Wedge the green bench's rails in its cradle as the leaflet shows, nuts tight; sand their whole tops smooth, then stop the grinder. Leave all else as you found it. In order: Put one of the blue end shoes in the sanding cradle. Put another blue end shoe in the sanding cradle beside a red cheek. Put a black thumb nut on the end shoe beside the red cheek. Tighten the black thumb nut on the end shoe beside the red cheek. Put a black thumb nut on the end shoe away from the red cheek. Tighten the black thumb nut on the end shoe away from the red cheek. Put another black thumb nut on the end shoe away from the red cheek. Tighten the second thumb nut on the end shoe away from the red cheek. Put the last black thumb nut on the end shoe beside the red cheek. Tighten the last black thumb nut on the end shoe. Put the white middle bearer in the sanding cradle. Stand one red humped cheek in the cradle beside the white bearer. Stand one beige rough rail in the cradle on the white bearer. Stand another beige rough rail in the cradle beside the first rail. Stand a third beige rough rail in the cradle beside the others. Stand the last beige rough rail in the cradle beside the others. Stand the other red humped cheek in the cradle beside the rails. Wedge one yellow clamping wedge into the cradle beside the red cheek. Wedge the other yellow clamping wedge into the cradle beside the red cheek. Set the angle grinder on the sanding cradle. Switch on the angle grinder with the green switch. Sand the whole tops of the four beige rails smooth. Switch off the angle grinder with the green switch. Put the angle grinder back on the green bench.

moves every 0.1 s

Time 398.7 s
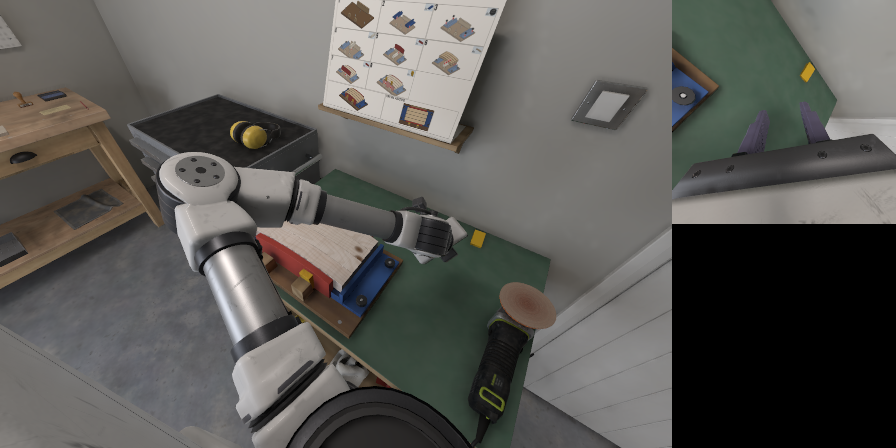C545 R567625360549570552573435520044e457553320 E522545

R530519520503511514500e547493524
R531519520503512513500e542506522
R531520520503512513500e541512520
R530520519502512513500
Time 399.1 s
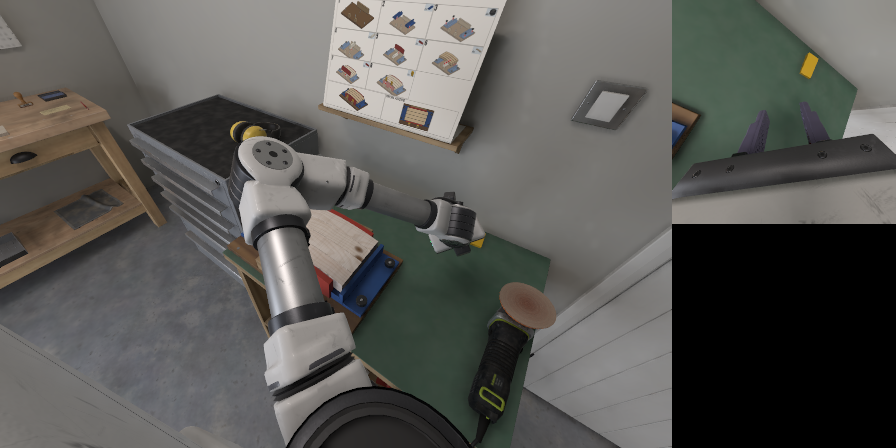C545 R583635369541578547588453501044e476554330 E522545

R530519519502512513500
R531519520502512512500
R531519520502513512500
R530519520501513512500
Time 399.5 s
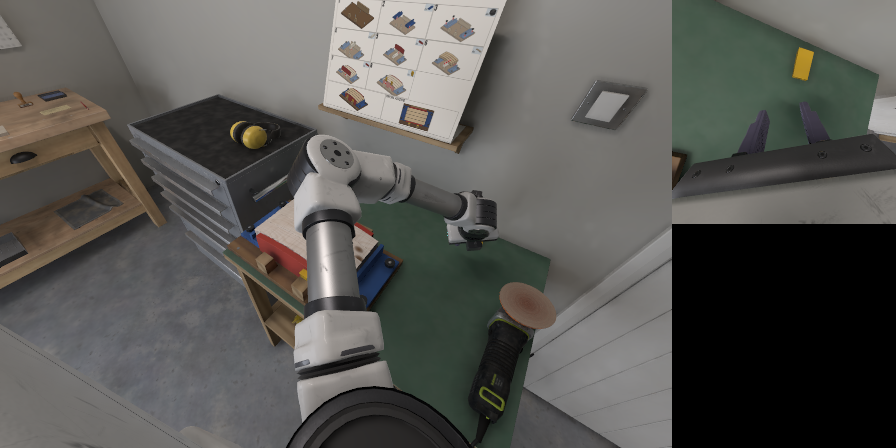C545 R596643378534584542594471482044e496556335 E522545

R530518520501513512500
R529517522501514512500
R529514524500514511500
R528511527500514511500
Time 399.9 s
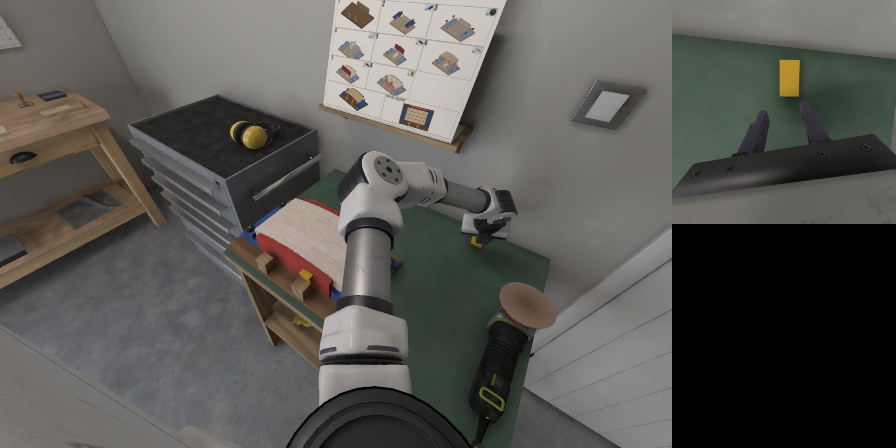C545 R609651387527589536592487463044e515565336 E522545

R526508529500514511500
R522509527500511508500
R516512523500508506500
R508509514
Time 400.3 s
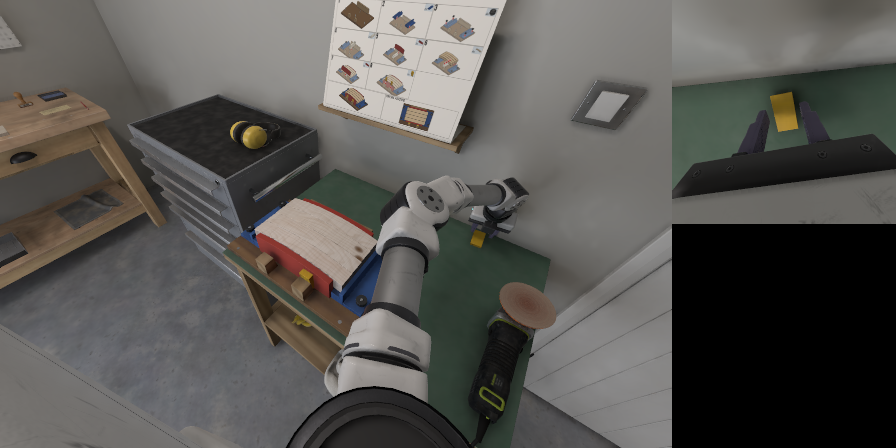C545 R618654397521593531586497449044e533577333 E522545

R502503505501502501500
hold
hold
R501508503
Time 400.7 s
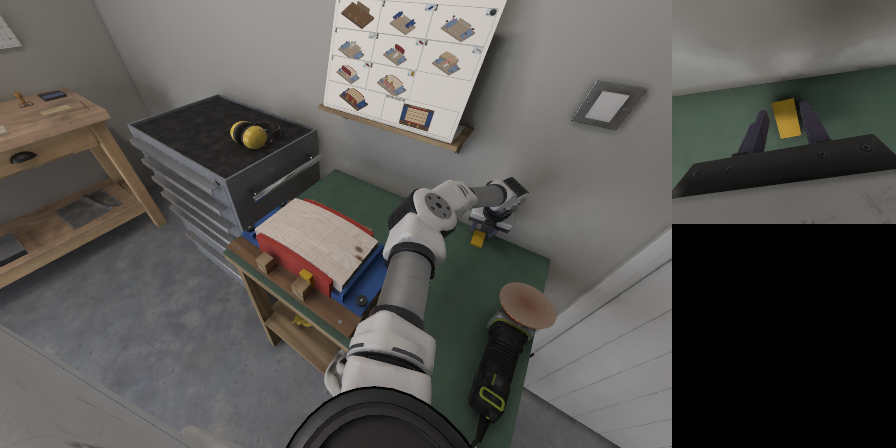C545 R620656400521593531585499447044e535578333 E522545

R503515505
R503515504
R502510503
R501506502
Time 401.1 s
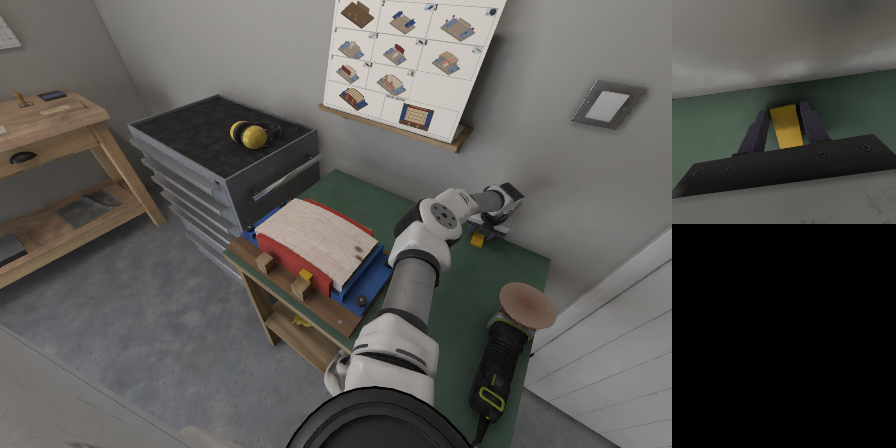C545 R621662401521593531585499447044e538583331 E522545

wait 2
R500500500500500500460
R500500500500500500460
R500500500500500500460
hold
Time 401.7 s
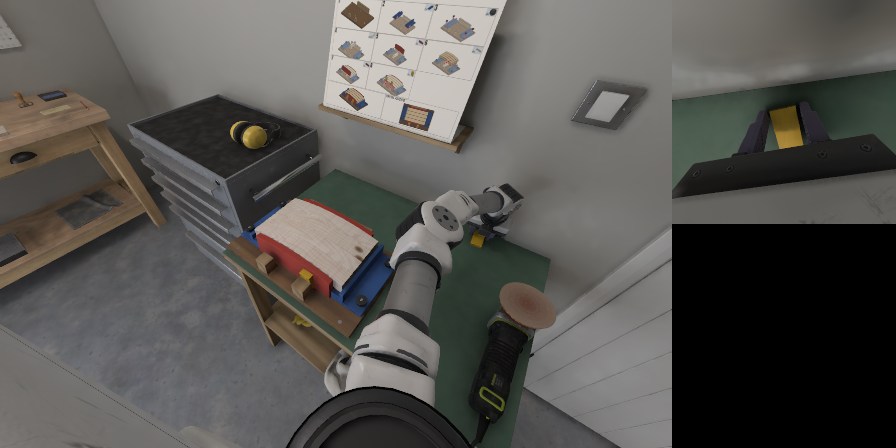C545 R621662402521593531585499447044e539584331 E522545

hold
R500500500500500500466
hold
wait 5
R498487497
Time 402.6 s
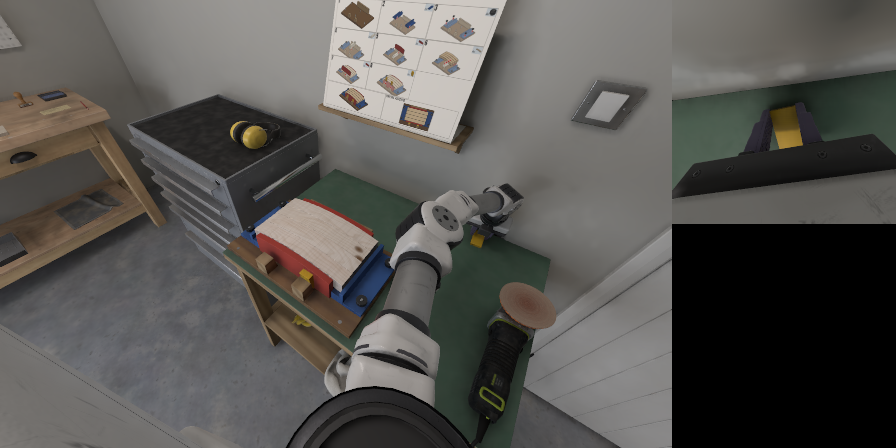C545 R621662401521593531585499447033e539584331 E522545

R495476492
R486477480
R477488467
R473497462
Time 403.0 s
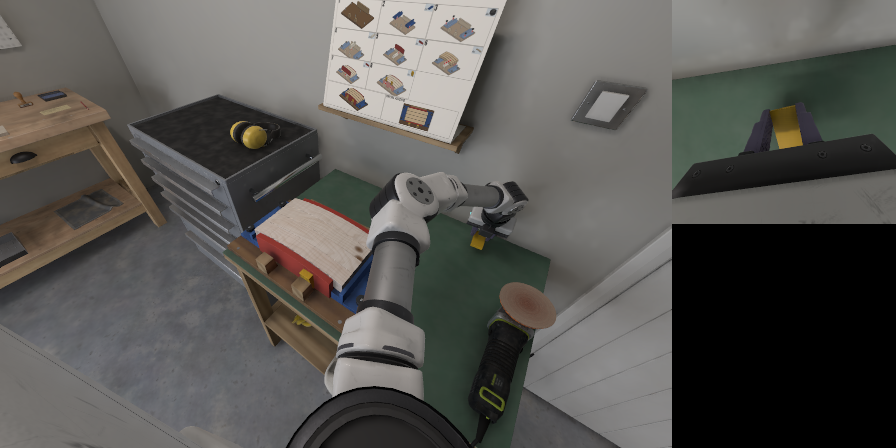C545 R614654391521592532585500447033e526572335 E522545

R474505463
R482512473
R490517484499499500500
R496517493
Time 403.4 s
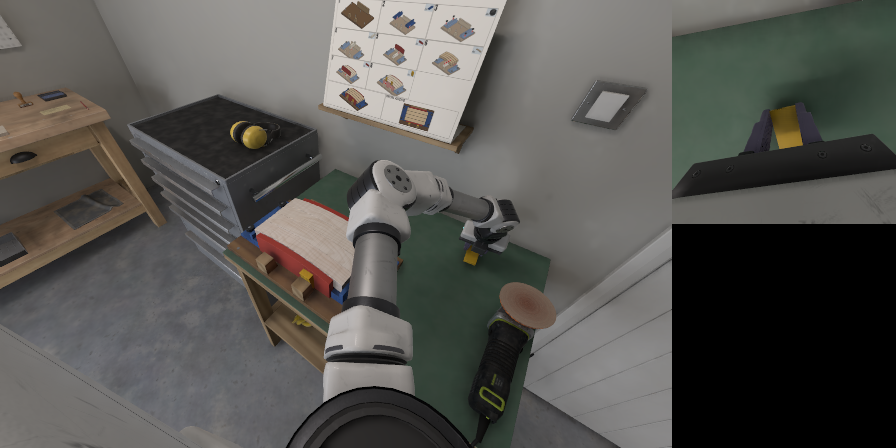C545 R607659381520593532585499447033e517567337 E522545

R498514498500500500500
R500507500
hold
R500500500
hold
R500500500500500500512
hold
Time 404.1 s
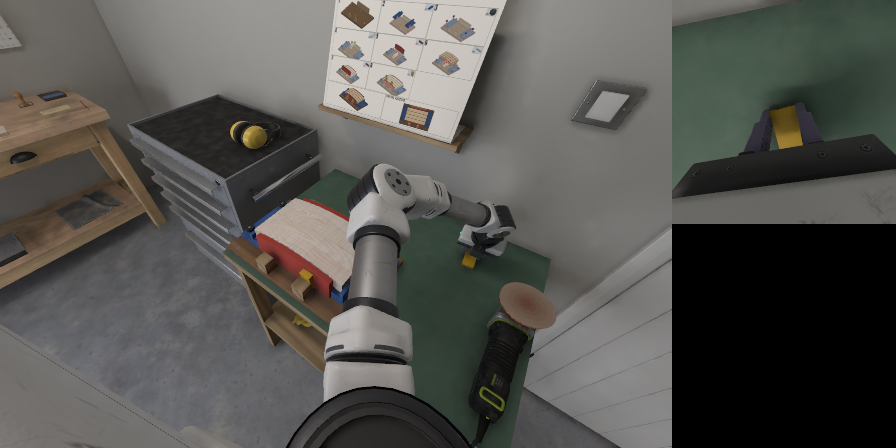C545 R606662381520593532585499447033e517569337 E522545

hold
hold
hold
hold
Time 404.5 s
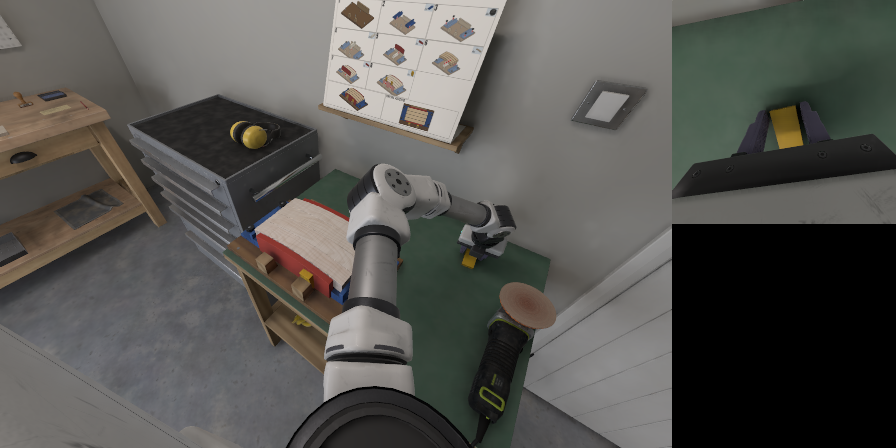C545 R607662381520593532585499447045e517569337 E522545

R500499500
R498491498498500501500
R497484496496500503500
R498485497492500505500
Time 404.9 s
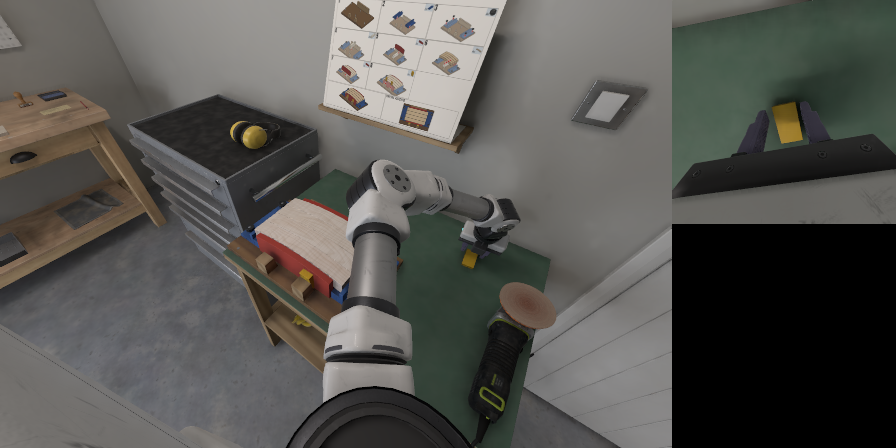C544 R606658380518594528585500447045e516567337 E522545

R499491499488500507500
R500496500486500509500
R501496500485500509500
R501495501486500509500
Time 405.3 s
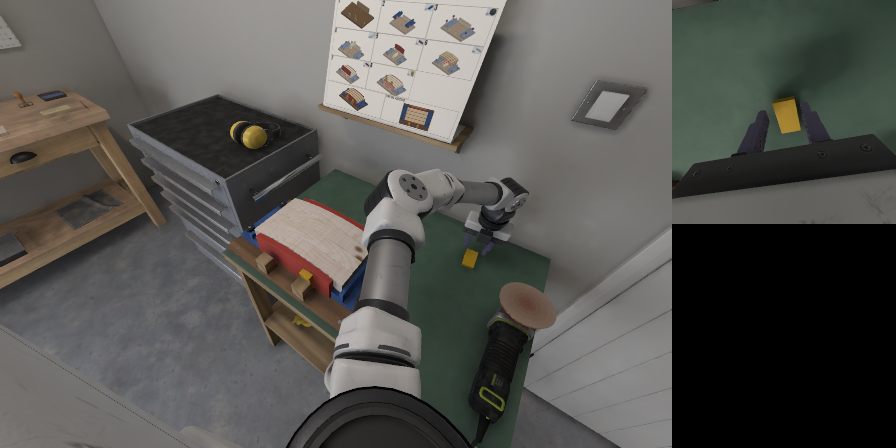C545 R606655380505600507585499447045e524571336 E522545

R501497502487500508500
R502502503489500507500
R502507502492500505500
R501506501496500503500
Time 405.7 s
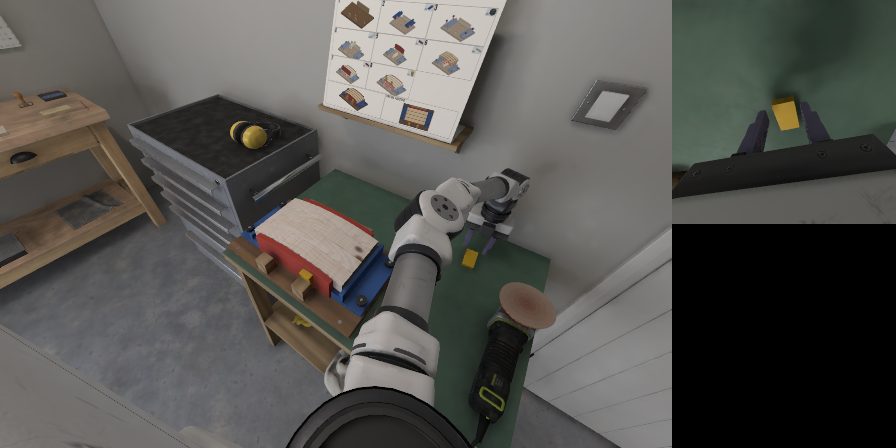C545 R606656381496600492585499447045e537578332 E522545

hold
hold
hold
R500508500
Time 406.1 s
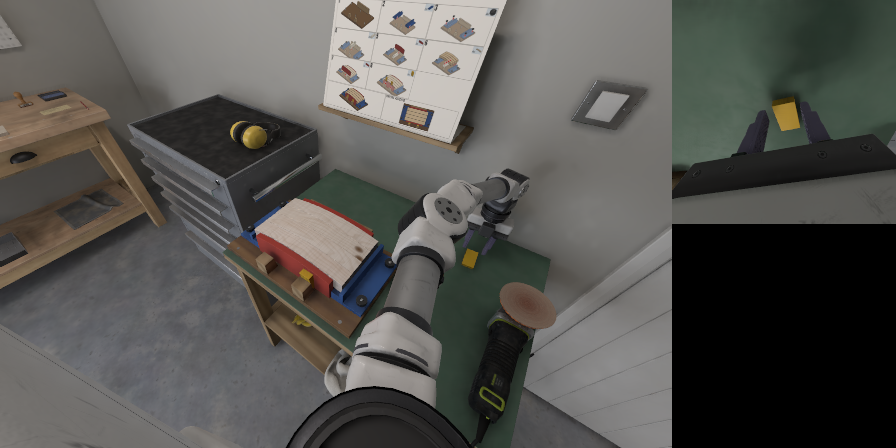C545 R606657381496600492585499447045e539579331 E522545

R500516499
R500517498
R500512499
R500506500
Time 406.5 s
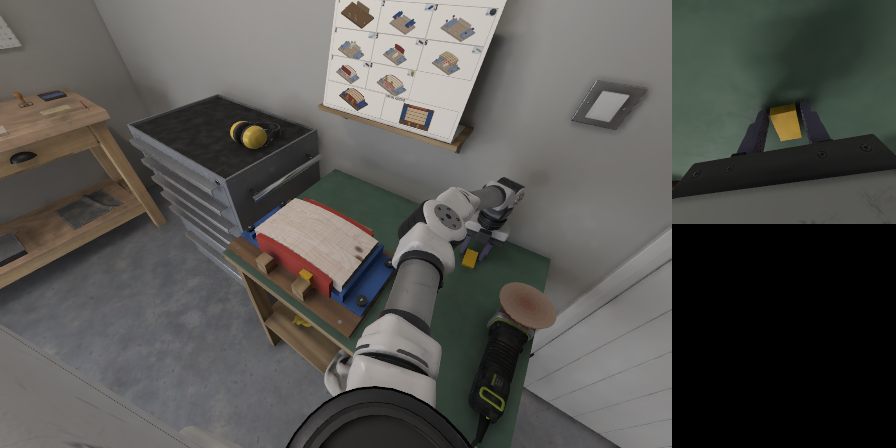C545 R606663381496600492585500447045e540583331 E522545

hold
hold
R500500499500500500460
R500500500500500500460
R500500500500500500460
